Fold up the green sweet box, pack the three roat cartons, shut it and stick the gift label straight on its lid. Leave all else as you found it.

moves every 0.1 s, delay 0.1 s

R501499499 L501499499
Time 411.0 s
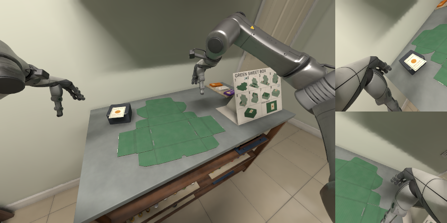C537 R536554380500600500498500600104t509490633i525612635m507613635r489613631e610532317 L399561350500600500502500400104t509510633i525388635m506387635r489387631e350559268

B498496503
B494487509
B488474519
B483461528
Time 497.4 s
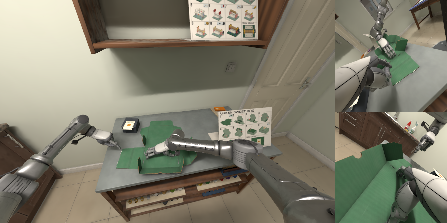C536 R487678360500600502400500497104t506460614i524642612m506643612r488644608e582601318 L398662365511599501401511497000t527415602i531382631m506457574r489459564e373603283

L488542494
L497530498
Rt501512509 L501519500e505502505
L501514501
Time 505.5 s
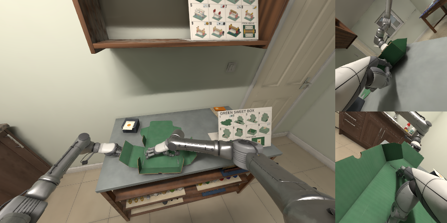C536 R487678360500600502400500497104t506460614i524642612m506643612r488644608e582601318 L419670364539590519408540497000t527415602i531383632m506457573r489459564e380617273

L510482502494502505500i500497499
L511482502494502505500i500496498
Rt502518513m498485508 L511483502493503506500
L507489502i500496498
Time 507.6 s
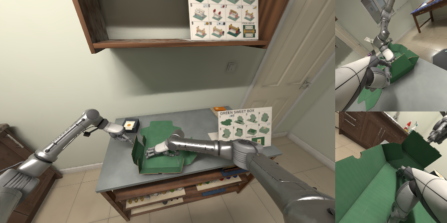C536 R487678360500600502400500497104t506460614i524642612m507643612r488644608e582601318 L430633366508600501400508497000t527415602i531380631m506457571r489459564e374598288

L533490530502500506500
L537501533503500506500i500501500
L537508532503500505500
L535517529503500503500
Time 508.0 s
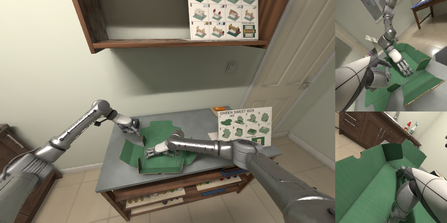C536 R487678359500600502400500497104t506460614i524642612m506643612r488644608e582601317 L443632378501600504400501497000t527415602i531381631m506457571r489459564e385596301

Rm497485508 L532524525504500502500
L526525520
Rt502519514 L520521515503500500500
L511513509
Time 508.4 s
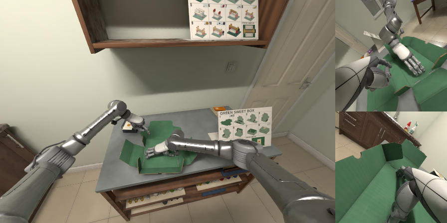C536 R487678359500600502400500497104t506460614i524642612m506643612r488644608e582601317 L454641387499600507400499497000t527415602i531381631m506457571r489459564e396598307

L504505503
hold
hold
hold
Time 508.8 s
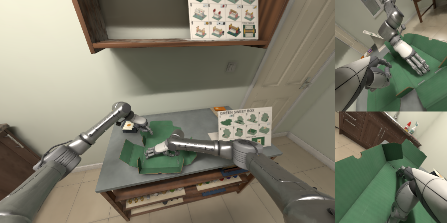C536 R487678359500600502400500497104t506460614i524642612m506643612r488644608e582601317 L456642388499600508400499497000t527415602i531381631m506457571r489459564e397599307

Lt498507509i499501501m500501503r500500501
Lt493528525i497503502m500499524r500503515
Lt488557533i495506504m500473555r499490548
Rm498485508 Lt486575523i495507503m501438559r498451564
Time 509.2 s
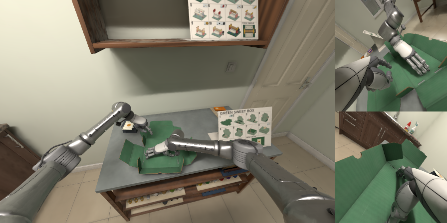C536 R487678359500600502400500497104t506460614i524642612m506643612r488644608e582601317 L455642388499600508400499497023t518455633i527385634m505446614r488459599e397599307

Lt489565507i497504502m501441537r500433549
Lt494541497m501464509r500441517
Lt497519496m500481500
Rt502520513 Lr500487498
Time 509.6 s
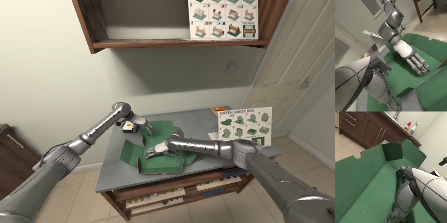C536 R487678359500600502400500497104t506460614i524642612m506643612r488644608e582601317 L455642388499600508400499497103t509509633i525388635m506391636r488391632e397599307

hold
R502510498t501508506i500497503m499492506r500497503 L500502501t501495501i500502501m500506500r500503500
R502498498t501507505i500494506m500492507r500493506 L500505501t501491501i500506500m500510500r500509500
R503488496t501509507i500491509m500490510r500491509 L500509500t502489501i500509500m500512500r500511500
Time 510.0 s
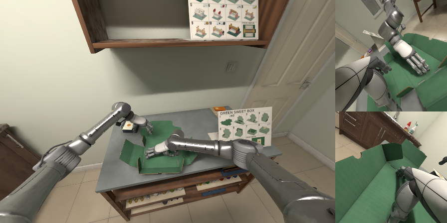C536 R487677359500600501400500497104t506461615i524640614m506642614r489640611e583600317 L456643387499600508400499497096t510505634i525391636m506394635r488392632e397599307

R506482490t501510510i500489510m500487511r500490509 L500511499t502490500i500509500m500511500r500511500
R508481484i500498501m500499500r500494505 L500511497t502490500i500509500m500510500r500510500
R508486483t499509506i500494503m500497501r500495504 L501512496t502490500i500510500m500510500r500510500
R506491485t500499499i500499501m500499501r500500501 L501513497t502490500i500511500m500511500r500510500
